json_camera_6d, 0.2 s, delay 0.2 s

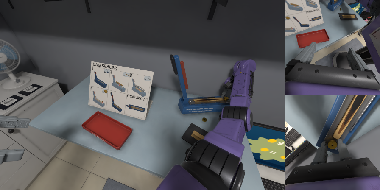R 539 14 774, 0 76 65, -68 -48 56, 33. L -315 109 311, 69 22 69, 50 54 -68, 94. Base. Camera 1452, 0 -76 -65
{"right": {"position": [0.539, 0.014, 0.774], "rotation": [-0.736, 0.443, -0.511, -0.677, -0.478, 0.560], "gripper": 0.033}, "left": {"position": [-0.315, 0.109, 0.311], "rotation": [0.523, -0.811, -0.262, 0.498, 0.540, -0.678], "gripper": 0.094}, "base": [0.000, 0.000, 0.000]}

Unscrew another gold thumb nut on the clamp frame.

{"right": {"position": [0.540, 0.013, 0.773], "rotation": [-0.019, 0.653, -0.757, -1.000, -0.011, 0.015], "gripper": 0.016}, "left": {"position": [-0.315, 0.109, 0.311], "rotation": [0.523, -0.811, -0.262, 0.498, 0.540, -0.678], "gripper": 0.094}, "base": [0.000, 0.000, 0.000]}
